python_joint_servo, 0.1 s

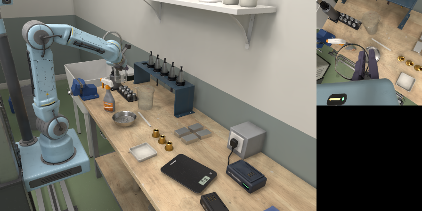R joints -22 -4 -15 120 39 36 103, 487 125 1246, 57 47 -68, 64 -77 1, 9. Torso joints 564. Base. Camera -18 -1091 1693, 45 77 -46, 87 -50 2
arm.servo_j([-0.382, -0.069, -0.258, 2.089, 0.677, 0.625, 1.792])
arm.gripper.move(0.009)
torso.move(0.564)
base.move(0.000, 0.000, 0.000)

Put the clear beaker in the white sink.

arm.servo_j([-0.382, -0.069, -0.258, 2.088, 0.677, 0.626, 1.793])
arm.gripper.move(0.000)
base.move(0.000, 0.005, 0.000)
